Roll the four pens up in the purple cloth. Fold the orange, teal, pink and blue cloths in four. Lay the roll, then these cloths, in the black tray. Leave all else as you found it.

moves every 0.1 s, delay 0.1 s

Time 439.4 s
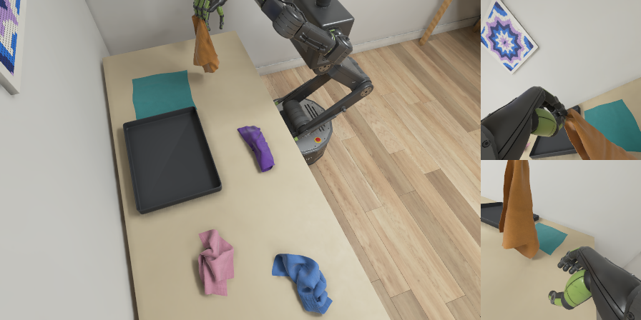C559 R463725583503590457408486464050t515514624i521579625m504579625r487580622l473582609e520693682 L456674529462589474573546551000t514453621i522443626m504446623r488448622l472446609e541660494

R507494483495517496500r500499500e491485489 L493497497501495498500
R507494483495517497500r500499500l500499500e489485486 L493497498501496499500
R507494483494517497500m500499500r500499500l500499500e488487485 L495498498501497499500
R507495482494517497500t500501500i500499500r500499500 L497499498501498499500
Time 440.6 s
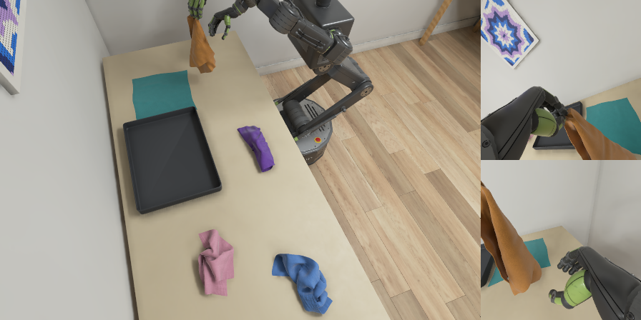C559 R469719559471575441408494539045t515517624i521577625m504577625r488578622l473580609e501676654 L452673528468591473570542558000t514453621i522443626m504446623r488448622l472446609e538660502

R504497478493517501500i501500500m500499500e488490455
R505497479493516501500i501500500e491493457
R504497482494513501500i500501500e492499465
R503497487496509501500i499500500e493505475
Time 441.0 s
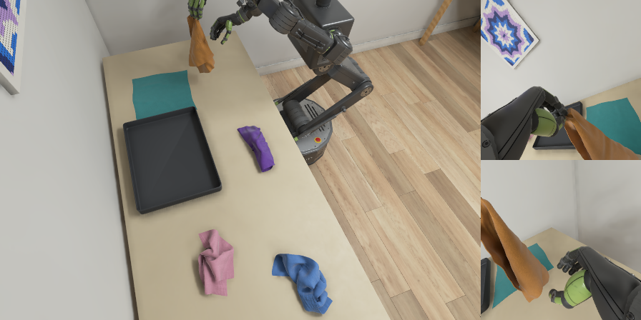C559 R470718549454568443421499562044t515517624i522576625m504576625r488577622l473579609e495671632 L452673528468591473570542558000t514453621i522443626m504446623r488448622l472446609e538660502

R502498494
R502499498499501500500
hold
hold
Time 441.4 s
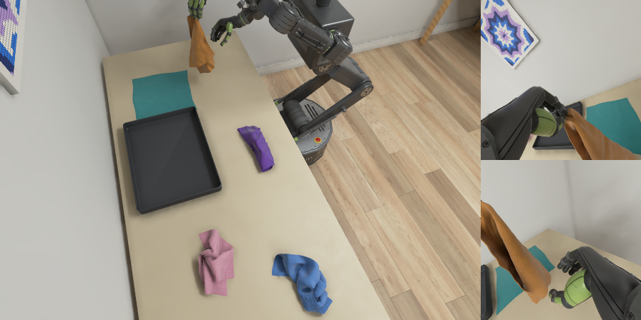C559 R470718547452567443424500565044t515517624i521576625m504576625r488577622l473579609e494672629 L452673528468591473570542558000t514453621i522443626m504446623r488448622l472446609e538660503

hold
hold
hold
R501499500
